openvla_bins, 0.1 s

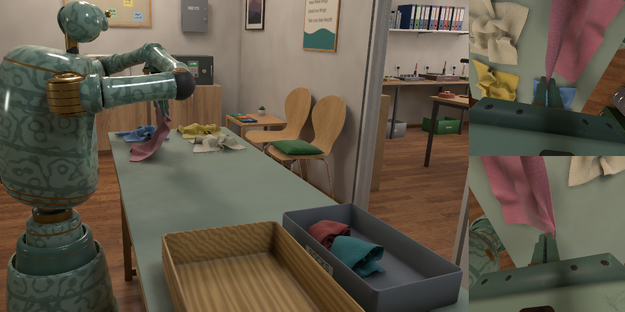R -255 -159 1553, 9 93 35, 95 -19 25, 3. L -324 -219 1766, 13 94 30, -94 21 -28, 6. Base. Camera 469, 2 -96 -28

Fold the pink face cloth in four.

132 122 122 128 128 124 0 131 121 123 130 130 123 16 128 128 128
